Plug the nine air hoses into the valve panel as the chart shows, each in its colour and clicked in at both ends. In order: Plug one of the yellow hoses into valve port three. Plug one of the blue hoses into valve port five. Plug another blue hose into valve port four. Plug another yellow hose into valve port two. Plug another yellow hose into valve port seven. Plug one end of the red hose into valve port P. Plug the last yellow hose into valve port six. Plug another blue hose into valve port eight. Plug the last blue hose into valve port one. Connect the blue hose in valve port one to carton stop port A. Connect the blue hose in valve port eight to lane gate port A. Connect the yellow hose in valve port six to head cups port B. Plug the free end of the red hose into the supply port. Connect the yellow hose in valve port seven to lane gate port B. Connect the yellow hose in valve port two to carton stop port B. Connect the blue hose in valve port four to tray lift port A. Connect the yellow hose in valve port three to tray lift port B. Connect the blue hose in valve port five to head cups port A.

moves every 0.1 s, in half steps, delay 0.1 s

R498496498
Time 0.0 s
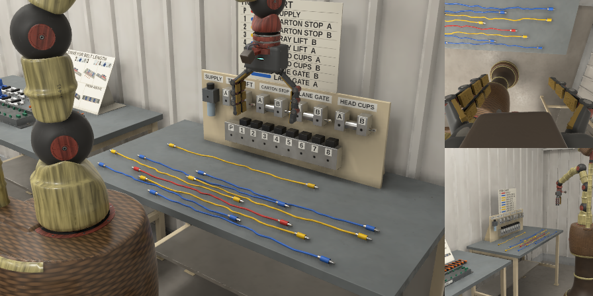C522 R526598540500600500584500445132e436487506

B502500501
B508501504
R496498501 B515502509
B523504513
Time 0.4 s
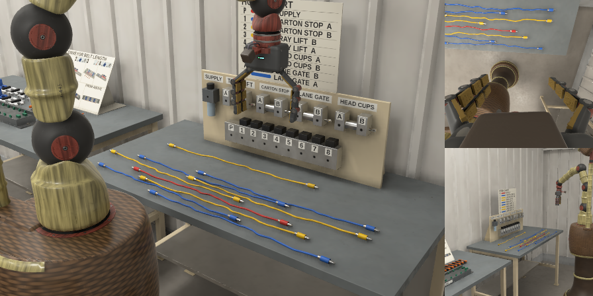C522 R526598541500600501584500446132e436487508

B530505517
B536505520
B540506523
B543507525
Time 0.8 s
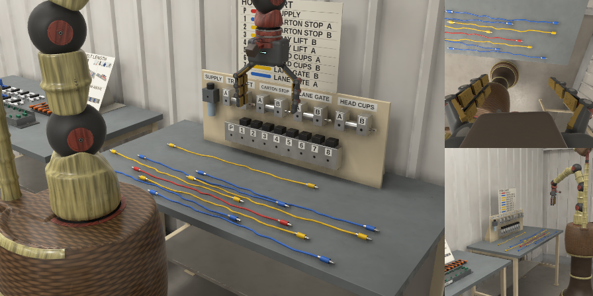C522 R528598560500600500587500450132e440487519

B544507525
B543506524
B541506523
B537506521
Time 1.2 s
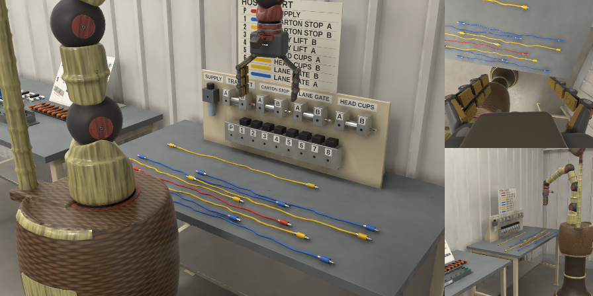C522 R531598583500600500590500456132e445487537

B532505518
B525504514
B517502510
B509501505
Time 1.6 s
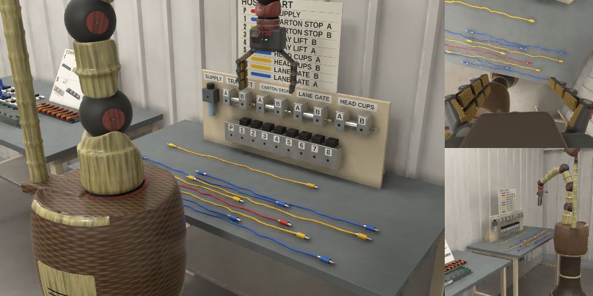C522 R531598600500600500592500460132e448487550

hold
hold
hold
hold
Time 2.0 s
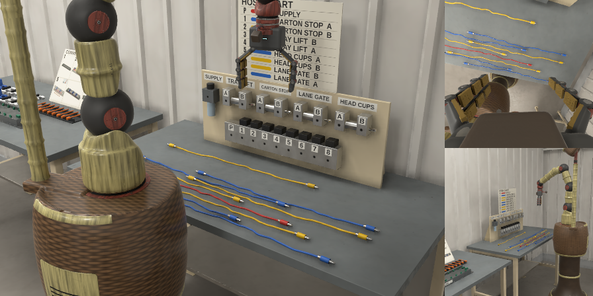C522 R531598601500600500592500461132e448487553

R508514511500504500460
R517532520500510500460
R524548525502522500460
R527552528504532497500
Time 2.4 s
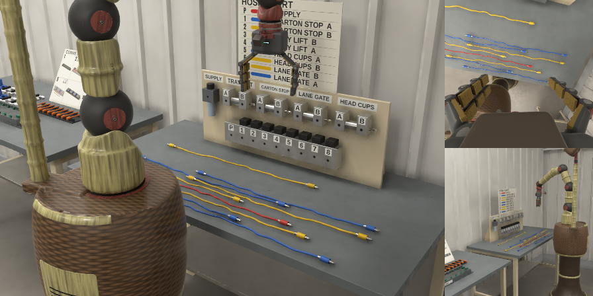C522 R533603604499600500590501457132e452488555

R527552528505538495500
R524552526503538495460
R524552526503538495460
R527552528503538495460
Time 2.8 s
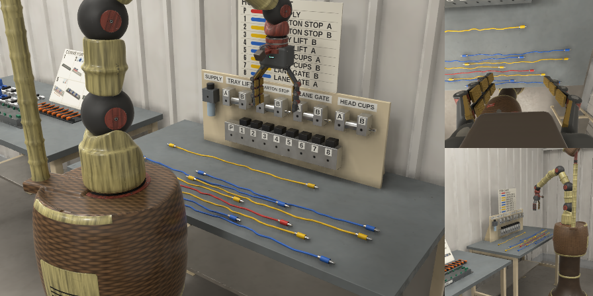C522 R539614610501600502576500435110e460492560

R527552528505540495460
R527554528505540495460
R527554528503540495460
R527552528503540493460
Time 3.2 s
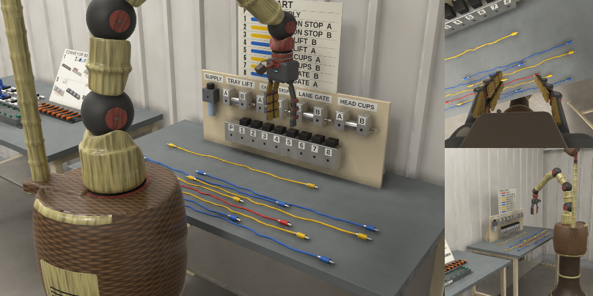C522 R545625616504600503555500417073e469497566

R527552528503540493460
R525552528503540493465
R525552528501538496500
R527550528501540496500
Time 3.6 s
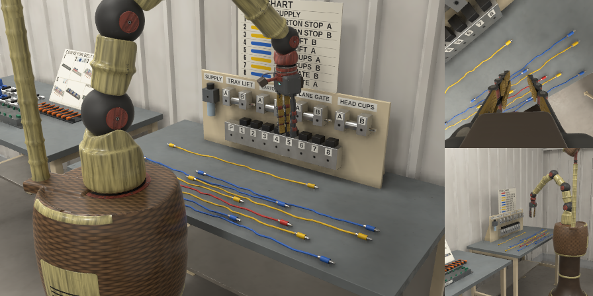C522 R551637622507600502530500405037e476503573

R529552528501540494500
R526552526501540494500
R525552528501538494500
R527552528501540494500
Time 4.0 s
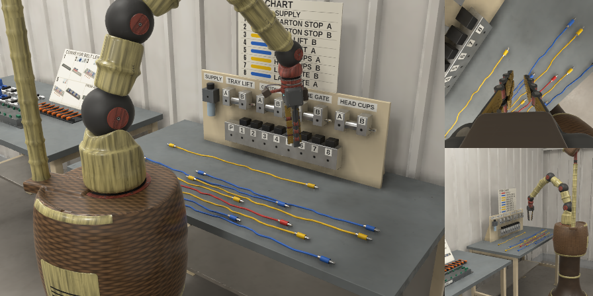C522 R557647627510600500507499400025e484510580

R527552528501540494500
R527552528501540494500
R527552528501538494500
R526552526501538494500
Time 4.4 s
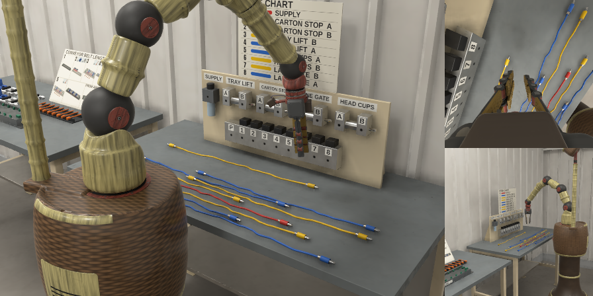C522 R563659633513599496476499403025e491520587

R526552526499540494500
R527550528499540496500
R527552530499536496500
R527550528499530496500
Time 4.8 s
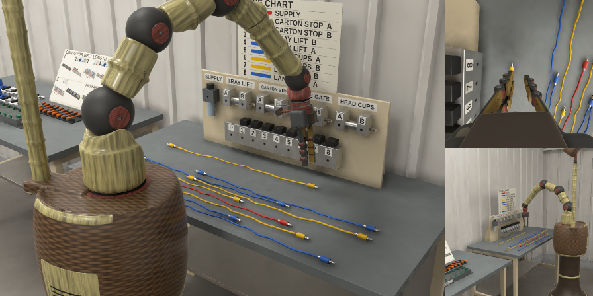C522 R569671639513599491450499413025e497531595

R522542523499518496500
R517528518502508498500
R508512511502502498500
hold
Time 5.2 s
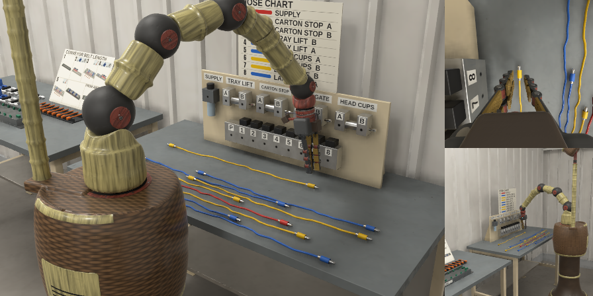C522 R574679644513599489440499420025e502542600

hold
R498494498
hold
hold
hold
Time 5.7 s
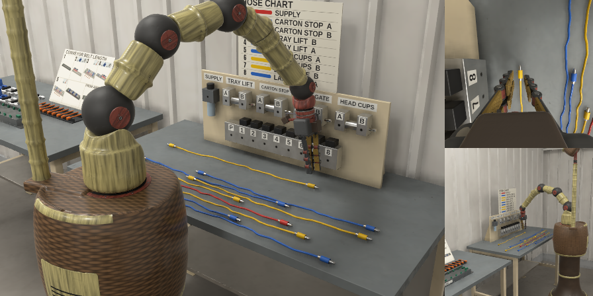C522 R574679644514599490440500420025e503542601

R496492499
hold
hold
hold
hold
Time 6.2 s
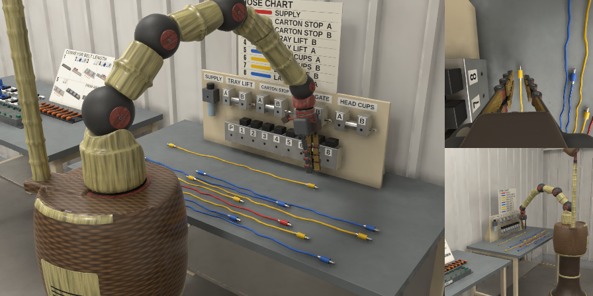C522 R574679644514599490440500420025e502542600

hold
R494506499
R488518502
R482536503500502500500
R482546503
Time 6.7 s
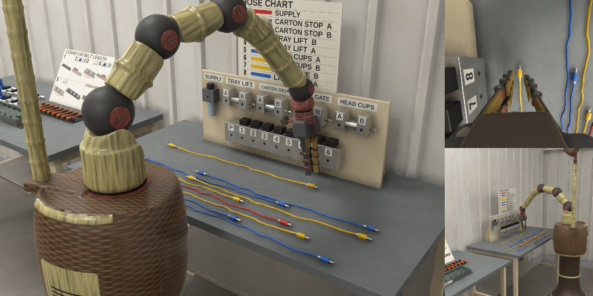C522 R573682645514599490440500420025e502543601

R488550500
R494542499
R498530498
R496520499
